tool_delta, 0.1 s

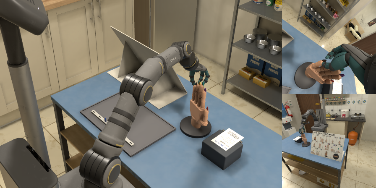R 228 888 1276, -3 100 0, 89 3 46, 20, tips 17 29 104, 18 56 105, 4 68 106. Base. Camera 1111, 0 59 80, 100 0 0

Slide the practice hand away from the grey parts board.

R500500500500500500504t500496501i500500500m500500500 B500500500
